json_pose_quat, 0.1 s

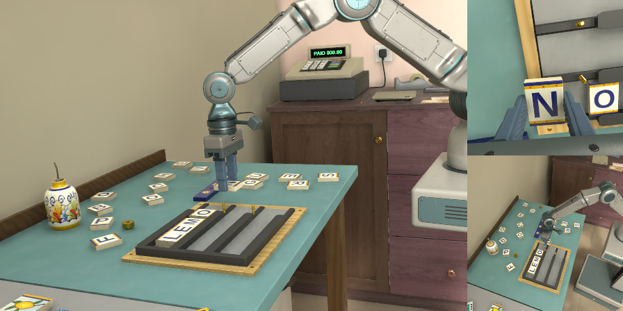R 556 336 66, -1 0 -100, -10 100 0, 41. Base. Camera -83 1309 398, 52 -82 -22, -85 -52 -8
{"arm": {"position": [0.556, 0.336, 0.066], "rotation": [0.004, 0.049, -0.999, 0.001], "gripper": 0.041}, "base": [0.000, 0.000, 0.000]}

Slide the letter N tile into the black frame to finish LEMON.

{"arm": {"position": [0.577, 0.359, 0.057], "rotation": [0.000, 0.071, -0.997, 0.000], "gripper": 0.031}}
